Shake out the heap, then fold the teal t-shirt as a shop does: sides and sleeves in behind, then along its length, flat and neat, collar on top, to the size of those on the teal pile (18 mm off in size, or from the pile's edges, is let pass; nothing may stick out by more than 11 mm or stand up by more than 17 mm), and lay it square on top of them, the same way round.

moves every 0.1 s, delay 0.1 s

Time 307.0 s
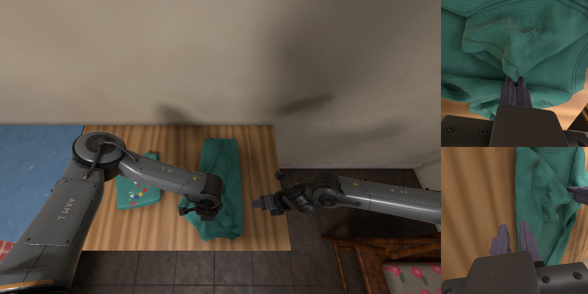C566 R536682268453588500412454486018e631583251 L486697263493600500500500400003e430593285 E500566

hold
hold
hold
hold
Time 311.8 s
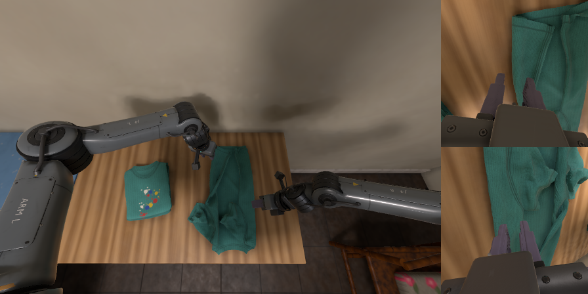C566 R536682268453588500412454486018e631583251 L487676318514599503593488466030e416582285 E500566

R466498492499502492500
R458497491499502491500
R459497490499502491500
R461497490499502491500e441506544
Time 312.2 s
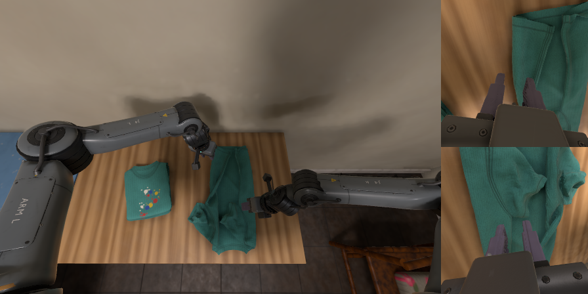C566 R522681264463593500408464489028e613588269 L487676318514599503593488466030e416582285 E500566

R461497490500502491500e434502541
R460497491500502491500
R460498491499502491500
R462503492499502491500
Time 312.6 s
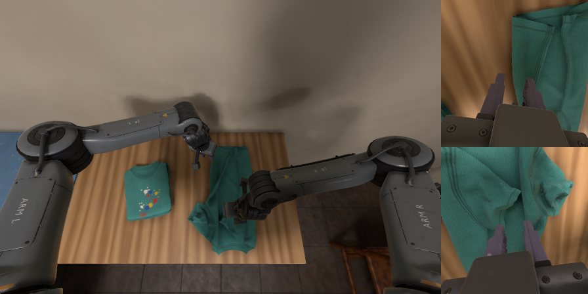C566 R504680260476597500403476492028e583589284 L487676318514599503593488466030e416582285 E500566

R464508493499502491500
R463511493500502492500
R463511493500502492500e437505497
R463511494500503491500e435495495
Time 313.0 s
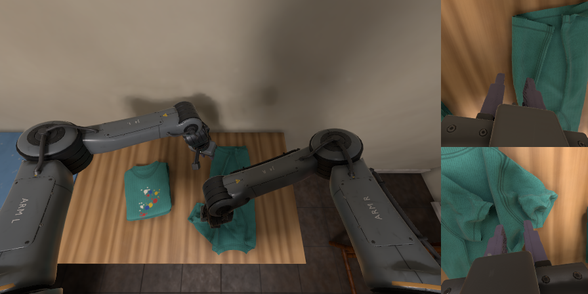C566 R487684257489599500401489495028e554592286 L487676318514599503593488466030e416582285 E500566

R464511494500503491500e437493490
R464510494500502492500e443500484
R466509494500501493500
R479506496500501495500
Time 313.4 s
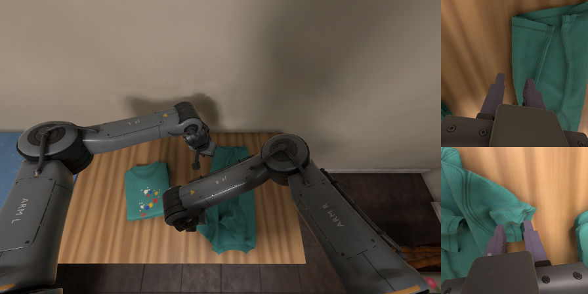C566 R471689254503600500400503499028e529592279 L487676318514599503593488466030e416582285 E500566

hold
hold
hold
R499508500500500501500
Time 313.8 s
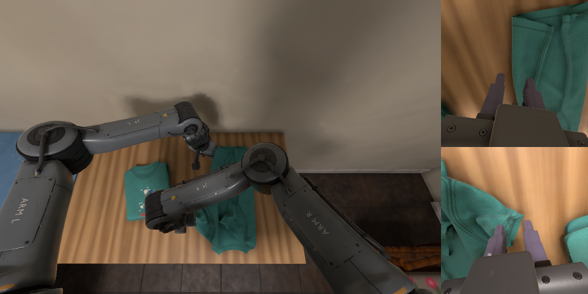C566 R468690253506600500400506500028e526592278 L487676318514599503593488466030e416582285 E500566

R498517500
R498520499500500501500
R498520499
R499520500
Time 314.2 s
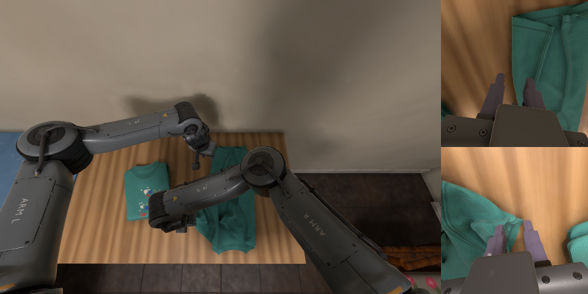C566 R467697253505600500400505500028e525596276 L487676318514599503593488466030e416582285 E500566

R500518500e501514494
R500511500
hold
hold
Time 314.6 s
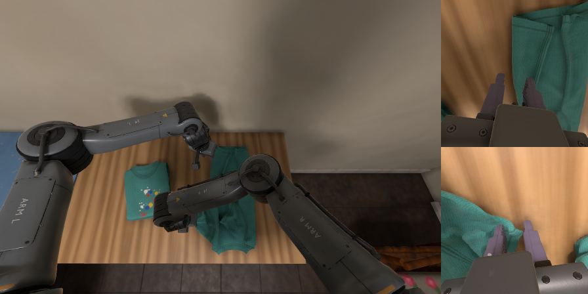C566 R467703253505600500400505500028e525600274 L487676318514599503593488466030e416582285 E500566

hold
R504500500501500500488
R506500500
R505501500
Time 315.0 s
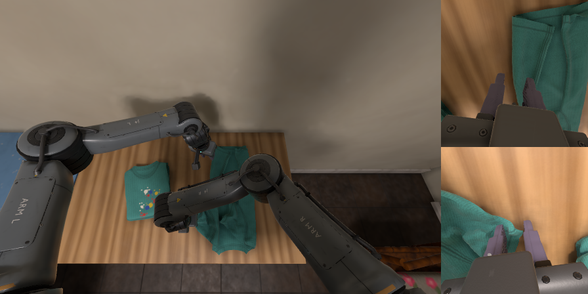C566 R468703253505600501400505500028e526600274 L487676318514599503593488466030e416582285 E500566

hold
R499500500499500501497
R499501500499500501492
R500501500500500500500
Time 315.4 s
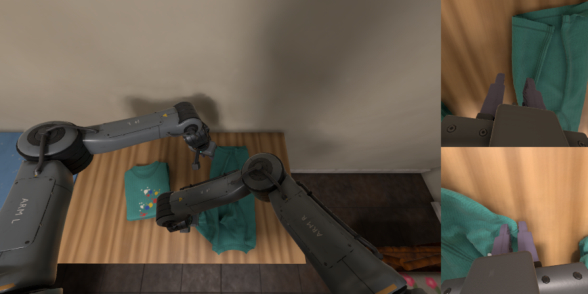C566 R469703254504600500400504500008e527600275 L487676318514599503593488466030e416582285 E500566

R500501499500500500508
hold
hold
R500501499500500500493
R502501499
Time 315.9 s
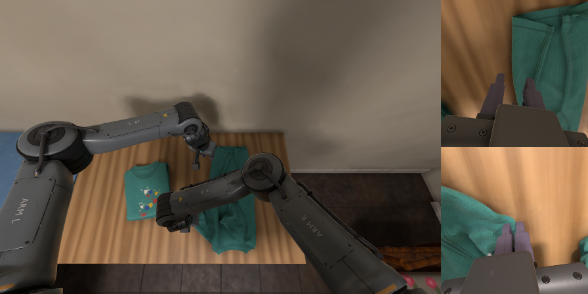C566 R469703253504600500400504500014e527600275 L487676318514599503593488466030e416582285 E500566

R505501500
R505501500
hold
hold
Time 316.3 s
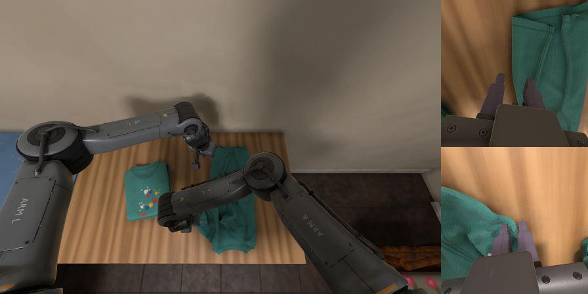C566 R470703253505600500400505500003e528600275 L487676318514599503593488466030e416582285 E500566

hold
hold
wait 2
R502493499
R505484499
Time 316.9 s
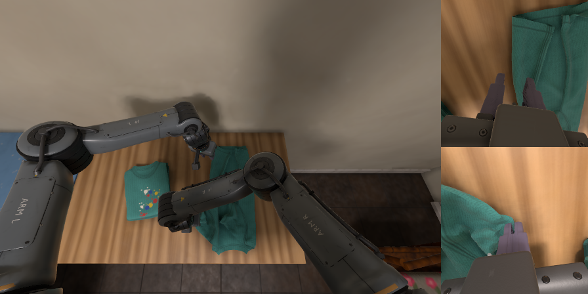C566 R471701253505600500400505500003e529600276 L487676318514599503593488466030e416582285 E500566

R506480500
R506481499
R506481499
R506481499
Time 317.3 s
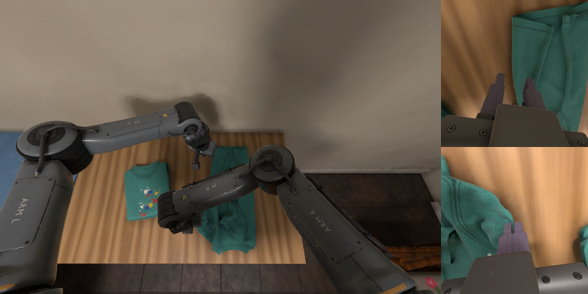C566 R473693253504600500400504500003e532595279 L487676318514599503593488466030e416582285 E500566

R509483499500500501500e508484509
R513486500500500502500e511479511
R514486500499500503500e515483510
R514486499499500503500
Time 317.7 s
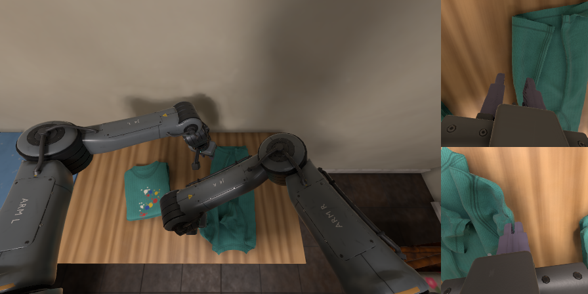C566 R478686253501600500400501500003e537588283 L487676318514599503593488466030e416582285 E500566

R514487499500500504500
R514487499500500504500
R514486500500500503500
R514487500500500503500e525499505
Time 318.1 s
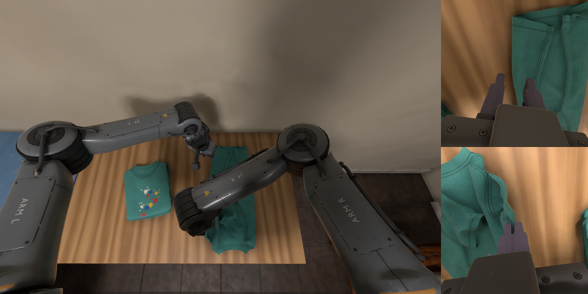C566 R485679252496600500400496500003e546584287 L487676318514599503593488466030e416582285 E500566

R515494499500500505500e531506503
R516501499500500507500e536507502
R516503499500500509500e538505500
R516503499500500509500
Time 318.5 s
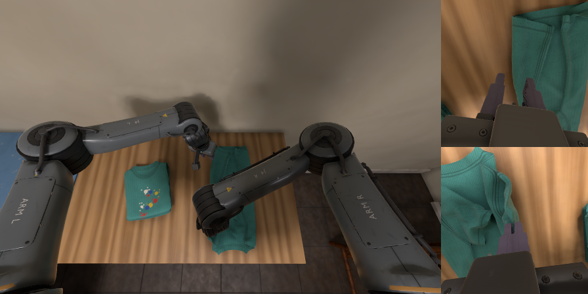C566 R492678252486599500401486500003e562587288 L487676318514599503593488466030e416582285 E500566

R517503500500500509500
R517503500500500509500
R517503499500500508500
R516503499500500508500
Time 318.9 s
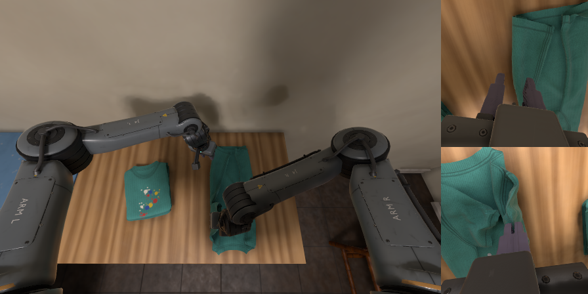C566 R499679252473596500404473500003e581589285 L487676318514599503593488466030e416582285 E500566

R515506500500500509500
R515510500499500509500
R514510500499500508500
R513510500500500508500
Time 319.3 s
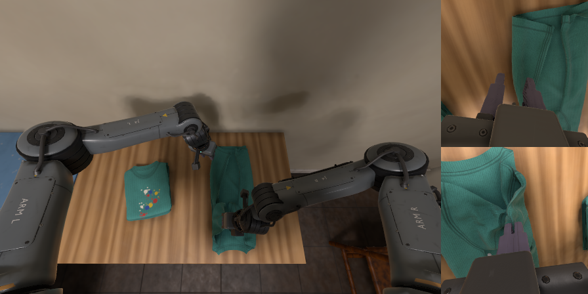C566 R506683252461592499408461500003e601593276 L487676318514599503593488466030e416582285 E500566

R513510500500500508500
R514510500500500508500
R515511500500500508500
R513510500501500508500
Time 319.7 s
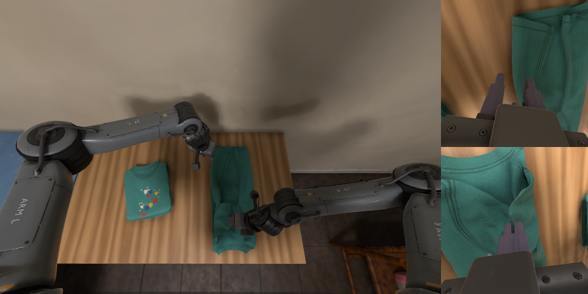C566 R512688252451587499413451500003e615595264 L487676318514599503593488466030e416582285 E500566

R508505500501500505500
R502501500500500502500
hold
hold
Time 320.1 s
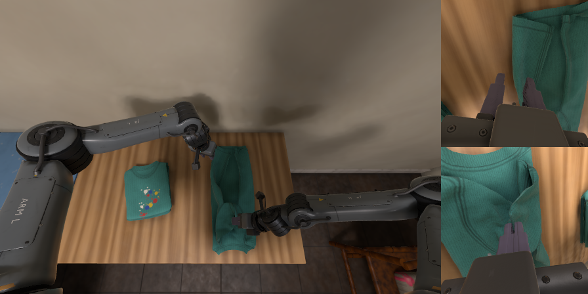C566 R514689252447585500415447500003e619596260 L487676318514599503593488466030e416582285 E500566

hold
R500500500
R502502500500500501500
R506505500500500503500
R510507500500500504500
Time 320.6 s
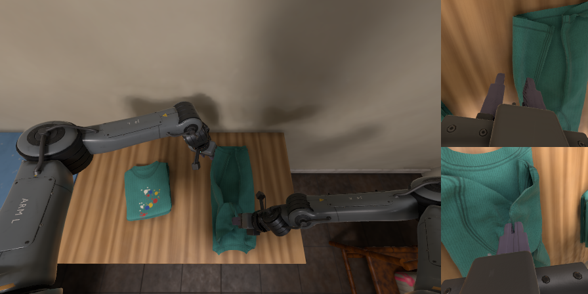C566 R515690252445584500416445500003e621596259 L487676318514599503593488466030e416582285 E500566

R510507499500500505500
R509507499500500505500
R510507500500500505500
R510507500500500505500
